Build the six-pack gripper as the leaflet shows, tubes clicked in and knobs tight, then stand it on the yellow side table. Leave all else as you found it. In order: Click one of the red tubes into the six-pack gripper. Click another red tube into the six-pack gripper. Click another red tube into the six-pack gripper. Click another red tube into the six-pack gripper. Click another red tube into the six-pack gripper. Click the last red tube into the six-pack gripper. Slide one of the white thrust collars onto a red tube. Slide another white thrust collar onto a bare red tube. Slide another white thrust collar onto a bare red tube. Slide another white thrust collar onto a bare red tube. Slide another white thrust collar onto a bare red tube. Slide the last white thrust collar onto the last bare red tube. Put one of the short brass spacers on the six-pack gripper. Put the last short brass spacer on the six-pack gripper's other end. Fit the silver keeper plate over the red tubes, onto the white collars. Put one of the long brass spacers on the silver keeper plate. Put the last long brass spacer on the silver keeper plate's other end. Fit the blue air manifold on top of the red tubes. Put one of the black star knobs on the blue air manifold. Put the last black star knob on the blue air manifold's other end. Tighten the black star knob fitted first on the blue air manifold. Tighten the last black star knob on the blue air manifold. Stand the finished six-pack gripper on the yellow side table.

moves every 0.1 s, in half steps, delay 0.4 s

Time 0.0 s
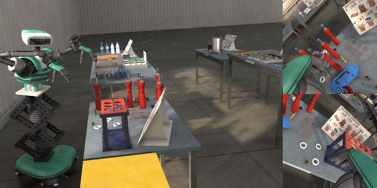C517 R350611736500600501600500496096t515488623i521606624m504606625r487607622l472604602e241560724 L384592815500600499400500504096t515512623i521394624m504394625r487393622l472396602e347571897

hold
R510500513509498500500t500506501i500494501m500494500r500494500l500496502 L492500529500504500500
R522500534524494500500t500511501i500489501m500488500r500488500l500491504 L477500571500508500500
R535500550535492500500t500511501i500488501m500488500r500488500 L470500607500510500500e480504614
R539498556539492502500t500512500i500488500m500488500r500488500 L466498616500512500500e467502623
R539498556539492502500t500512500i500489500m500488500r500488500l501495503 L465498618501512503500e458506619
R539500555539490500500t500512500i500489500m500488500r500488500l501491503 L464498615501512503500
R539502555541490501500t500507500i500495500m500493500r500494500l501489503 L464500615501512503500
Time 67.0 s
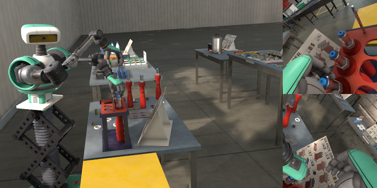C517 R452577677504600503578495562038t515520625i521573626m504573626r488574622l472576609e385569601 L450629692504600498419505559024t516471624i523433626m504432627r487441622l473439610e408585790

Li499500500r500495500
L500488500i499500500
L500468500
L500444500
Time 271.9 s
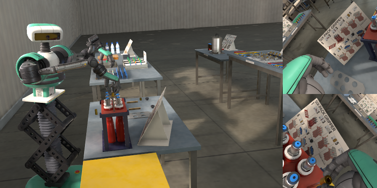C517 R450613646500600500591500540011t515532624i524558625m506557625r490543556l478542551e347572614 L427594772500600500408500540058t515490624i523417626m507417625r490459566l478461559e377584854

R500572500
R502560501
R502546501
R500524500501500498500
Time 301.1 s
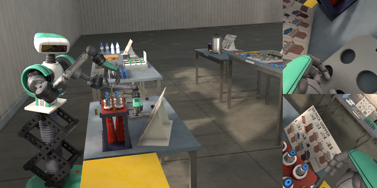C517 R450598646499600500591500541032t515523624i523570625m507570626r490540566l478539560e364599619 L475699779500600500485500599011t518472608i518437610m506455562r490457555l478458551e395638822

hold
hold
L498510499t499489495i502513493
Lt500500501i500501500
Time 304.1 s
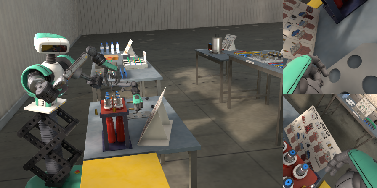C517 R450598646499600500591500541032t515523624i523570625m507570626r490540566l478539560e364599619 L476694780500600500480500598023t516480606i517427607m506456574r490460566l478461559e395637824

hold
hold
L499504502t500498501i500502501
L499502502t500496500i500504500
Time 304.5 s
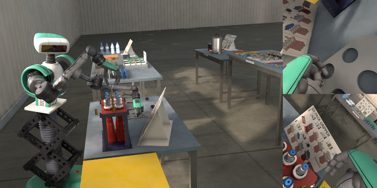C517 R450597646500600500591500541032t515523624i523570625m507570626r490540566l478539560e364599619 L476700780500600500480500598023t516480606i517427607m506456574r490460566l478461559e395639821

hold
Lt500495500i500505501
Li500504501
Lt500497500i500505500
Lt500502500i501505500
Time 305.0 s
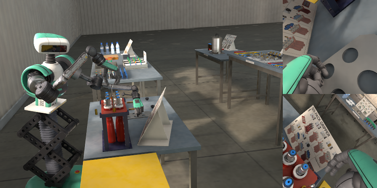C517 R450598646499600500591500541032t515523624i523570625m507570626r490540566l478539560e364599619 L476700780500600501479499598022t517479607i517429607m506456574r490460566l478461559e395639821

Lt500497498i501505498
Lt501487495i502512494m500500497r500500497l501500498
Lt502478491i504518489
Lt502478491i504519489m500500497r500500497l501500497
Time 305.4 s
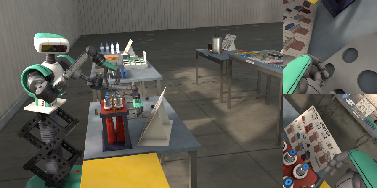C517 R450598646499600500591500541032t515523624i523570625m507570626r490540566l478539560e364599619 L476700780500600500479500598016t517476607i517434608m506456574r490460566l478461559e395639821

Lt502478490i504520489m500500497r500500497
Lt501478490m500500497r500500497l501500498
Lm500500497r500500497l501500498
Li505521487m500500497r500500497l500500498
hold
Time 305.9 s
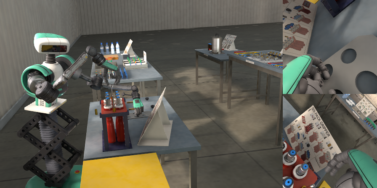C517 R450598646499600500591500541032t515523624i523570625m507570626r490540566l478539560e364599619 L476700780500600500479500598012t518473606i518436607m506456571r490460563l479461557e395639822

Lm500500497r500499497l500500498
hold
hold
Lm500499498r500499499l500499499
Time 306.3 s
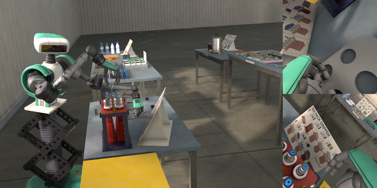C517 R450598646499600500591500541032t515523624i523570625m507570626r490540566l478539560e364599619 L476700780500600500480500598011t517472607i518436608m506456567r490460560l479461554e395639822

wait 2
L500502500r499499499l500499499
L500500500
L500498500
L500496500
L500492500t502483491i504518490m500499499r500499499l500499499
L500488500t502487494i503514493m500499498
L500482500t501490495i502512494
L500476500t501487493i503513493
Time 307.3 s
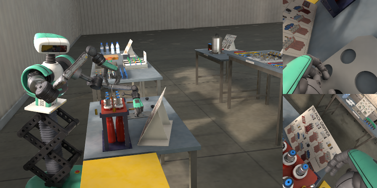C517 R450598646499600500591500541032t515523624i523570625m507570626r490540566l478539560e364599619 L476700780500600500480500598012t517472607i518436608m506455563r490458556l478459551e395639822

L500468500t501485492i503515491m500500501e501488513
L501456498t501482491i504517490e502484516
L501438498t501480489i503519488e502480521
L500426500t501478488i504521487
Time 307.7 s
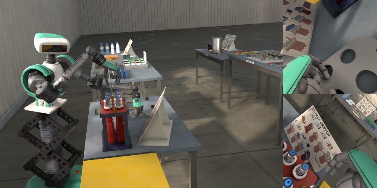C517 R450598646499600500591500541032t515523624i523570625m507570626r490540566l478539560e364599619 L476698780500600500480500598012t518472607i518436608m506454561r490457555l478458550e395638823

L498444499t501478487
Lt502476486i503523486
hold
hold
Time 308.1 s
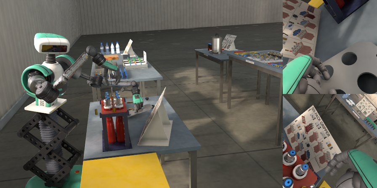C517 R450598646499600500591501541032t515523624i523570625m507570626r490540566l478539560e364599619 L476689780500600500480500598012t518472608i519436608m506454562r490457555l478458550e395636825

hold
L500508500
L499520502
L497530501
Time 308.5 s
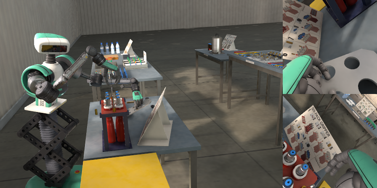C517 R450598646499600500591501541032t515523624i523570625m507570626r490540566l478539560e364599619 L476684780500600500480500598012t518472608i519437609m506454562r490457555l478458550e395634827

L498530499
L498530499
L499530502
L499530502
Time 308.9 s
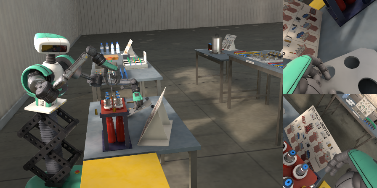C517 R450598646499600500591500541032t515523624i523570625m507570626r490540566l478539560e364599619 L476688780500600500480500598012t518472608i519437609m506454562r490457555l478458550e395635826

L498528499
L498522499
L500518500
L500512500
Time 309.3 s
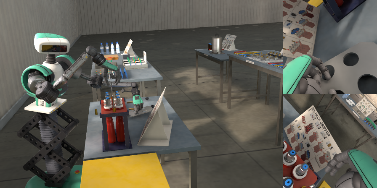C517 R450598646499600500591500541032t515523624i523570625m507570626r490540566l478539560e364599619 L476695780499600500480500598012t518472608i519437609m506454562r490457555l478458550e395637824

L500510500
L498506499
hold
hold
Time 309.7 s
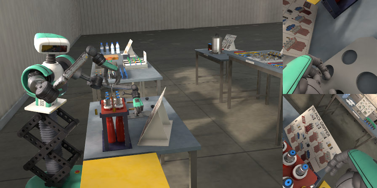C517 R450598646499600500591500541032t515523624i523570625m507570626r490540566l478539560e364599619 L476699780500600500480500598012t518472608i519437609m506454562r490457555l478458550e395638822

L498508499t502481491i503519489
Lt501493497i501507497
Lt500501500i501500500
Li501499500
Lt500502500i500497500
Lt499503500i499497500
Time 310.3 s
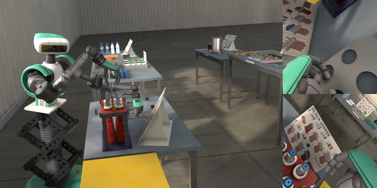C517 R450598646499600500591500541032t515523624i523570625m507570626r490540566l478539560e364599619 L476699780500600500480500598012t517472608i518436609m506454562r490457555l478458550e395638822

Lt499506500i499492500m500501502r500501502l500501501
Lt498510499i498488499m500502506r500503503l501503503
Lt499509499i498488499m500502507r500501505l500501504
Lt499507499i498492499m500501507r500501504l501502504
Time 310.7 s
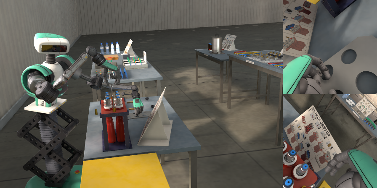C517 R450598646499600500591500541032t515523624i523570625m507570626r490540566l478539560e364600619 L476700780500600500480500598014t518474608i519435609m506454562r490457555l478458550e395638822

L499496502t500501500i499498500m500500507r500500508l501501507
L499464502t500495499i500506499m500500504r500501505l501501505
L501426503t501485497i502515496m500500499r500500501l501500501
L502400501t502478494i504521492r500500497l501500497
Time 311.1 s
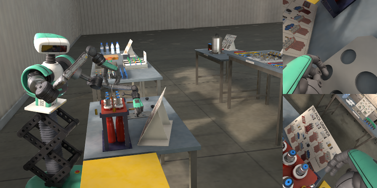C517 R450598646499600500591500541032t515523624i523570625m507570626r490540566l478539560e364599619 L476700780500600500480500598028t516483607i517424607m506457568r490459559l478460554e395638822

L500404500t500502501i500498502m500500501r500500501l500500501
L498438499t499509502i498491504m500500502r500500502l500500502
Lr500500502l500500502
L500498500t500505501m500500501r500500501l500500501
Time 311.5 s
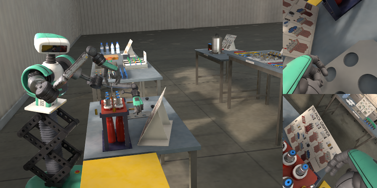C517 R450598646499600500591501541032t515523624i523570625m507570626r490540566l478539560e364599619 L476693780500600500479500598021t516478606i517429606m506457573r490460565l479461559e395637824

Lm500500501r500500501
hold
L500518500
L504554502500498500500
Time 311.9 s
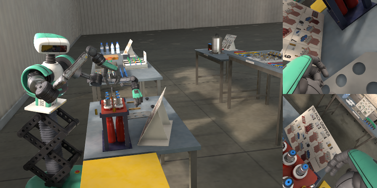C517 R450598646499600500591500541032t515523624i523570625m507570626r490540566l478539560e364599619 L476680780500600500480500598021t516478606i517428607m506457573r490460565l479461559e395634828

L505582502
L505586502
L503572503
L499552502
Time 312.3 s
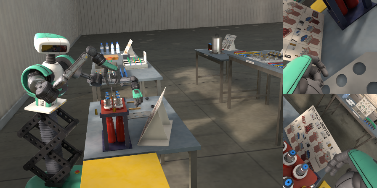C517 R450598646499600500591500541032t515523624i523570625m507570626r490540566l478539560e364599619 L476683780500600500479500598023t517480607i516427608m506457574r490460566l478461560e395635826

L498530499
Le500498500
hold
hold
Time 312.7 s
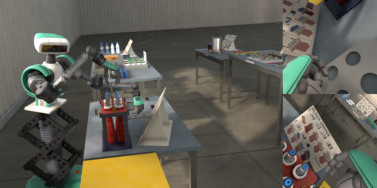C517 R450598646499600500591500541032t515523624i523570625m507570626r490540566l478539560e364599619 L477699780499600500479500598023t517480607i516427608m506457574r490460566l478461560e395638821

Li500499500
Lt500496499i500502500
L499504502t500494500i500505501
L499502502
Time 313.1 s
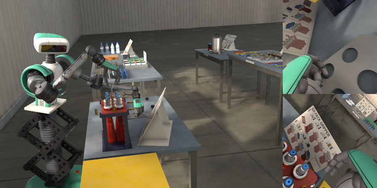C517 R450597646500600500591500541032t515523624i523570625m507570626r490540566l478539560e364599619 L477700780500600500479500598023t517480607i517427607m506457574r490460566l478461560e396638821

Li500505501
L499502502i501505500
Lt499503500i501505500
Lt500499498i501504498
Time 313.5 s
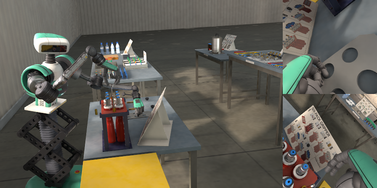C517 R450598646499600500591500541032t515523624i523570625m507570626r490540566l478539560e364599619 L477700780500600501479499598017t517476607i517431608m506457574r490460566l478461560e396638821

Lt501489495i502511494m500500498r500500498l501499498
Lt502479492i503517490m500500497r500500497
Lt502478491i504519489m500500497l501500497
Lt502480492i504518491m500500497r500500497l501500497
Lt502482493i503516492m500500497r500500497
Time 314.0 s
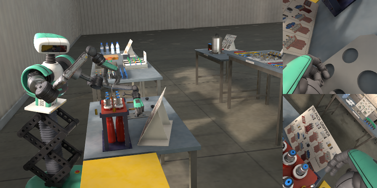C517 R450598646499600500591500541032t515523624i523570625m507570626r490540566l478539560e364599619 L477700780500600500479500598016t517477606i518435608m506457574r490460566l478461560e396638821

Lt502480491i504519490m500500497l500500498
Lt502478489i504521488m500500497r500500497l500500498
Lm500500497l500500498
Lm500500497r500499497l500499498
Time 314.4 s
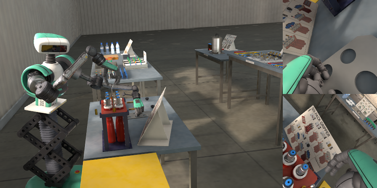C517 R450598646499600500591500541032t515523624i523570625m507570626r490540566l478539560e364599619 L477700780500600500479500598012t517473606i518436607m506457571r490460563l479461557e396638821

Li503521487m500500497l500499498
hold
L498502499500500500500m500499498r500499498l500499498
hold
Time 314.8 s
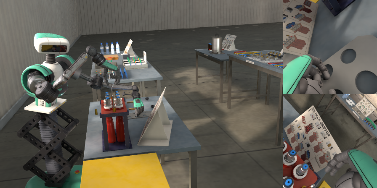C517 R450598646499600500591500541032t515523624i523570625m507570626r490540566l478539560e364599619 L477700780500600500479500598011t518472607i519436608m506457567r490460559l479460554e396638821

hold
Lt502479488m500499499r499498499l500499500
L500504500
L500502500
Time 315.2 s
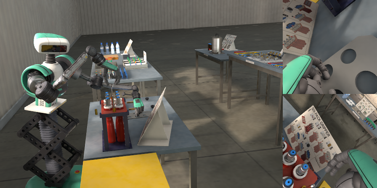C517 R450598646499600500591500541032t515523624i523570625m507570626r490540566l478539560e364599619 L477700780500600500478500598011t518472607i518436608m506456563r490458556l478459551e395638822

L500500500
L501498498
L501496498
L500492500
L500488500
L500482500t502481489i504519488
L498478499t502479488i504521487
L498468499
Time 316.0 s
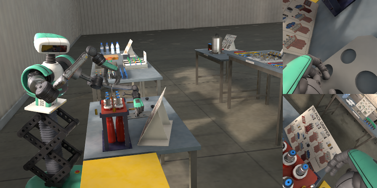C517 R450598646499600500591500541032t515523624i523570625m507570626r490540566l478539560e364599619 L477700780500600500479500598012t518472607i518436608m506455562r490457556l478458551e396638822

L498456499
L500436500t501478487
L500426500
L500446500
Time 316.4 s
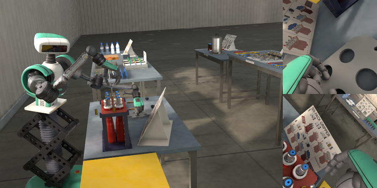C517 R450598646499600500591500541032t515523624i523570625m507570626r490540566l478539560e364599619 L477697780500600500478500598012t519472608i517436608m506455562r490457556l478458551e395637823

L500476500
hold
hold
R498494499 L500490500
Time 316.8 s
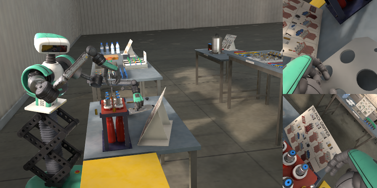C517 R450598646499600500591500541032t515523624i523570625m507570626r490540566l478539560e364599619 L477685780500600500478500598012t519472608i518436608m506455562r490457556l478458551e395634826

R496482500499500497500e504498506 L500478500e498488495
R496466500e506486511 L500462500e497474488
R496452500e506470516 L498450499e495462482
R496444500e507460518 L497442501e495458482
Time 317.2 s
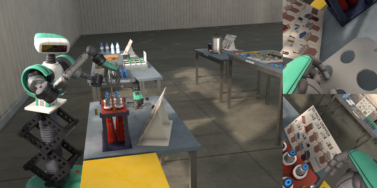C517 R450598646499600500591501541032t515523624i523570625m507570626r490540566l478539560e364599619 L477684780500600500478500598012t519472608i518436608m506455562r490457556l478458551e395634826

R497448501e504460515 L498446499501500498500e495458482
R498452499e502458514 L500450500e494456484
R500458500500500500500e499458513 L498456499500500500500e496454485
R500456500e498458510 L500452500e498452486
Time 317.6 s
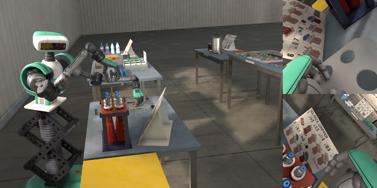C517 R450590646501600500591499541032t515523624i523570625m507570626r490540566l478539560e366594622 L477676780500600500478500598012t519472608i518436608m506455562r490457556l478458551e395628824

R499460502e498460510 L498456499e498454486
R498460499e500460511 L498456499t500478486e498454486
R498460499e498460510 L498458499e498452486
R500458500e500458511 L500454500e498450484
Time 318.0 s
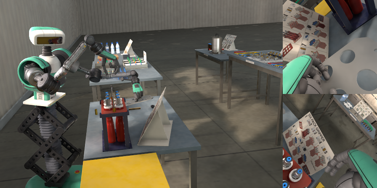C517 R450581646501600500591500541032t515523624i523570625m507570626r490540566l478539560e366588624 L477668781501600500478500598012t519472608i518436608m506455562r490457556l478458551e394621821

R500456500e501456512 L500454500e498450484
R501454498e501456512 L498454499e498452484
R500460500e501458512 L498458499e498452484
R500470500e498464510 L498466499e499452482
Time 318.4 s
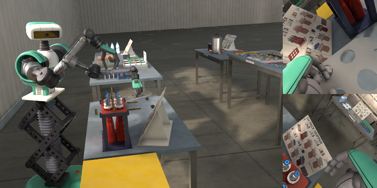C517 R450572646501600500591499541032t515523624i523570625m507570626r490540566l478539560e366578627 L477659780500600500478500598012t519472608i518436608m506455562r490457556l478458551e394609818

R500482500e500480509 L498478499e503468484
R501494498500500500500 Le500488489
R500502500
L502496501
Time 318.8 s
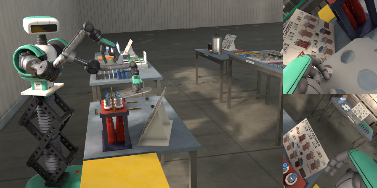C517 R450564646500600500591500541032t515523624i523570625m507570626r490540566l478539560e366569629 L477650780500600500478500598011t519472608i518436608m506455562r490457556l478458551e393600814

hold
hold
hold
Rt500497501i500505501m499497498
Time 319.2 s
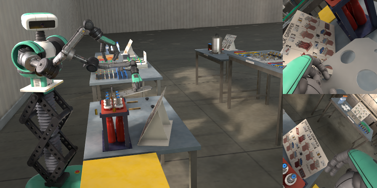C517 R450563646500600500591500541032t515523624i523570625m507570626r490540566l478539560e366569630 L477649780500600500478500598011t519472608i518436608m506455562r490457556l478458551e393598813

Rt500487502i498516502m498484488
Rt500475501i496526501m499478472
Rt500470498i495529497m500478456
Rt500476497i494520496
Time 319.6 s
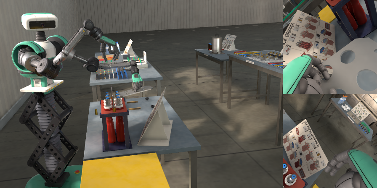C517 R450563646500600500591500541032t515523624i523570625m507570626r490540566l478539560e366569630 L477649780500600500478500598011t519472608i518436608m506455562r490457556l478458551e393598813

hold
Ri497504499m500498493
Rm500500495
hold
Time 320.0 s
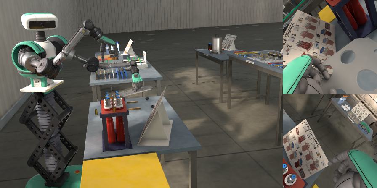C517 R450563646500600500591500541061t515496625i519599626m506545589r490540566l478539560e366569630 L477649780500600500478500598011t519472608i518436608m506455562r490457556l478458551e393598813

Rt501507502i500497501 L497492497t499479486
Rt501512502i500492502 L492466474499494502500
Rt500516501i499489501 L484434447499486502500
Rt500512500i500488501 L477412429500482500500
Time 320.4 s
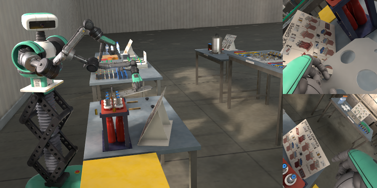C517 R450563646500600500591500541072t515488623i515606624m506543575r490540566l478539560e366569630 L477649780500600500478500598011t519472608i518436608m506455562r490457556l478458551e393598813

Rt500509499i500488500 L474410425500480500500
Rt500510500i500488500 L477408424500480500500
Ri500488500 L478410425500482500500
Rt500506500i500495500 L478410427500482500500
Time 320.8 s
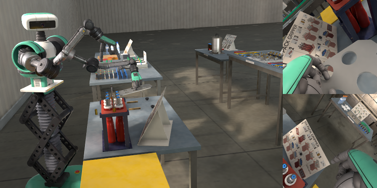C517 R450563646500600500591500541054t515501625i515596625m506543574r490540566l478539560e366569630 L476641774500600500473500596011t517472608i517436609m506455562r490457556l478458551e391601814

Rt499500500i500499500 L478412427499482502500
Rt500504500i500496500m500500499r500500499l501500499 L478408425499480502500
Rt500499500i500498500m501500500r500501500l501500500 L477410424500480500500
Rt500501500i500497500r500501500 L474414421500480500500
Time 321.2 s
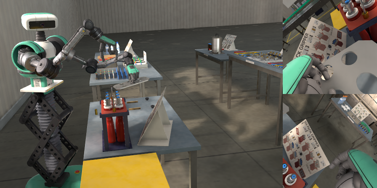C517 R450563646500600500591500541036t515512625i515581625m506543574r490540566l478539560e366569630 L471624759500600500460500592011t517472608i517436609m506455562r490457556l478458551e391601812

Ri500501500r500500501 L474420416500480500500
Rt500501500 L472432409500480500500
L470442404500480500500
L468456399500480500500e518472445
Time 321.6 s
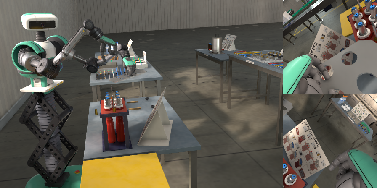C517 R450563646500600500591500541033t515514625i515579625m506543574r490540566l479539559e366569630 L467607744500600500448500585011t517472608i517436609m506455562r490457556l478458551e396597805

L468468394500478500500e521460457
L466486393500478500500e520458461
L466496393500480500500e511468446
L467506391498482499500e498482429
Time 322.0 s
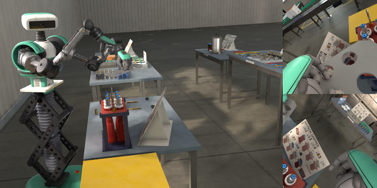C517 R450563646500600500591500541033t515514624i515580625m507543574r490540567l479539560e366569630 L461595726500600500436500577011t517471608i517436609m506455562r490457556l478458551e400592794

L465512391498482499500e492488420
L465516391498480499500e490480423
L466520393500480500500e495462432
L471526411501484498500e500454450
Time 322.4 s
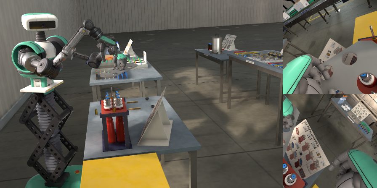C517 R450563646500600500591500541033t515514624i515580625m507543574r490540567l479539560e366569630 L455593704499600501426499567011t517471608i517436609m506455562r490457556l478458551e402585783

R497502501502502501500 L479536434501488498500e499464467
R490526498509510500500 L489526465e498482484
R479554493518520499500 L497510488497498501500e500492496
R472574490524528500500
